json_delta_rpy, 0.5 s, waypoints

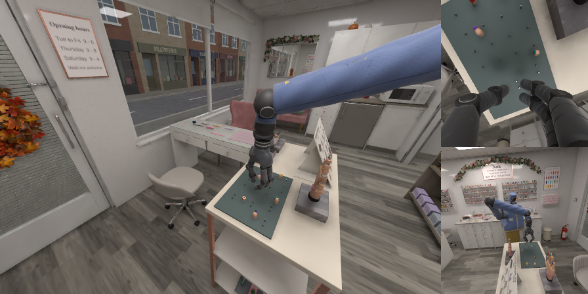R 674 49 968, 0 0 -100, -65 -76 1, 19, tips 0 -22 177, 15 20 178, -15 20 178. Camera 142 28 1413, 83 30 -47, 34 -94 0

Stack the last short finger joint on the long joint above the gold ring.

{"arm": {"position": {"x": -9.4, "y": 49.5, "z": -58.7}, "rotation": {"roll": 0.3, "pitch": -0.2, "yaw": 0.0}, "thumb": {"thumb_x": 0.0, "thumb_y": -0.1, "thumb_z": 0.0}, "index": {"index_x": 0.0, "index_y": -0.5, "index_z": 0.0}, "middle": {"middle_x": 0.0, "middle_y": -0.7, "middle_z": -0.1}}}
